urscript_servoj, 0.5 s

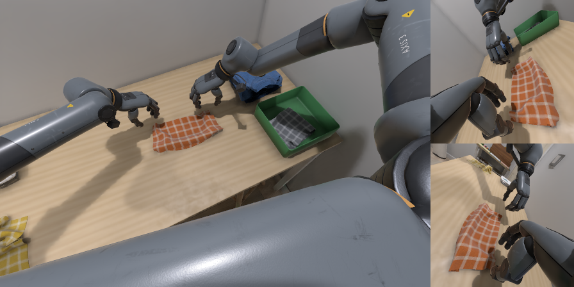R joints 84 54 -123 83 -12 26 85, 566 -112 87, 1 -2 -100, 21 98 -2, 46, tips 17 15 124, 26 77 124, 6 78 124, -15 78 121. L joints 42 57 -62 106 69 -42 -6, 554 109 89, -1 0 -100, -51 86 0, 40, tips 17 -18 124, 26 -75 124, 6 -75 125, -15 -76 121. Torso joints 707. Base. Camera 112 -17 662, 44 -12 -89, -26 -96 0
servoj([1.4716, 0.9367, -2.1422, 1.4405, -0.2072, 0.4549, 1.4826]) # right
rq_move(132) # right
set_thumb([0.017, 0.015, 0.124]) # right
set_index([0.026, 0.077, 0.124]) # right
set_middle([0.006, 0.078, 0.124]) # right
set_ring([-0.015, 0.078, 0.121]) # right
servoj([0.7332, 0.9996, -1.0763, 1.8500, 1.2003, -0.7368, -0.1074]) # left
rq_move(149) # left
set_thumb([0.017, -0.018, 0.124]) # left
set_index([0.026, -0.075, 0.124]) # left
set_middle([0.006, -0.075, 0.125]) # left
set_ring([-0.015, -0.076, 0.121]) # left
set_torso([0.707])
set_base([0.000, 0.000, 0.0000])

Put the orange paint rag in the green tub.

servoj([1.5912, 1.1063, -2.2529, 1.7563, -0.2303, 0.1585, 1.7066]) # right
set_middle([0.006, 0.079, 0.124]) # right
servoj([0.7592, 1.0352, -1.0528, 1.8855, 1.2800, -0.7762, -0.1621]) # left
rq_move(148) # left
set_index([0.026, -0.076, 0.124]) # left
set_base([0.000, 0.000, 0.0005])
